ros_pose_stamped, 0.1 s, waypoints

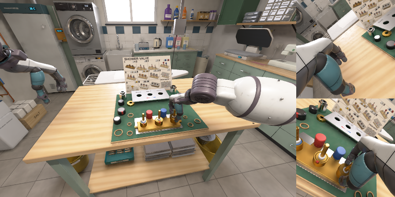R 657 -232 78, 0 2 -100, 100 6 0, 22, tips 22 30 153, 22 89 155, 9 56 79. L 722 318 236, 1 0 -100, -98 18 -1, 75, tips 21 -11 154, 30 -105 155, 6 -106 154. Base. Head -10 33. Camera 239 -16 481, 83 -14 -55, -17 -99 0
right_pose: {position: {x: 0.6566, y: -0.2323, z: 0.0778}, orientation: {x: -0.685, y: -0.729, z: -0.009, w: 0.008}}
right_gripper: {position: 0.0223}
right_thumb: {thumb_x: 0.0215, thumb_y: 0.0298, thumb_z: 0.1529}
right_index: {index_x: 0.0223, index_y: 0.0893, index_z: 0.1548}
right_middle: {middle_x: 0.0086, middle_y: 0.0556, middle_z: 0.0786}
left_pose: {position: {x: 0.7218, y: 0.3176, z: 0.2359}, orientation: {x: -0.642, y: 0.767, z: -0.003, w: 0.001}}
left_gripper: {position: 0.0745}
left_thumb: {thumb_x: 0.0214, thumb_y: -0.0107, thumb_z: 0.1536}
left_index: {index_x: 0.0298, index_y: -0.1055, index_z: 0.1549}
left_middle: {middle_x: 0.0059, middle_y: -0.1057, middle_z: 0.1545}
base: {forward: 0.0000, left: 0.0000, turn_left: 0.000}
head: {pan: -0.173, tilt: 0.576}

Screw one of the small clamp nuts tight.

right_pose: {position: {x: 0.6574, y: -0.2313, z: 0.0777}, orientation: {x: -0.869, y: -0.495, z: -0.009, w: 0.003}}
right_gripper: {position: 0.0081}
right_thumb: {thumb_x: 0.0227, thumb_y: 0.0386, thumb_z: 0.1509}
right_index: {index_x: 0.0234, index_y: 0.0771, index_z: 0.1519}
right_middle: {middle_x: 0.0087, middle_y: 0.0553, middle_z: 0.0788}
left_pose: {position: {x: 0.7216, y: 0.3176, z: 0.2366}, orientation: {x: -0.646, y: 0.763, z: -0.004, w: 0.000}}
left_gripper: {position: 0.0742}
left_thumb: {thumb_x: 0.0216, thumb_y: -0.0103, thumb_z: 0.1536}
left_index: {index_x: 0.0297, index_y: -0.1057, index_z: 0.1549}
left_middle: {middle_x: 0.0060, middle_y: -0.1060, middle_z: 0.1545}
base: {forward: 0.0003, left: -0.0002, turn_left: 0.000}
head: {pan: -0.173, tilt: 0.579}
